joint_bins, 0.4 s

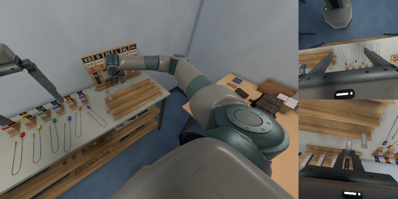R joints 76 36 -77 103 -128 83 -115, 737 -181 142, 52 0 -86, 1 100 0, 27. L joints 117 35 -87 116 -62 96 -97, 473 131 373, 0 0 -100, 0 100 0, 128. Torso joints 706. Base. Camera 119 -47 620, 53 -39 -75, -60 -80 0

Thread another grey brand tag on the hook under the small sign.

128 125 126 126 98 114 134 49 128 128 128 128 128 128 128 255 128 128 128 128
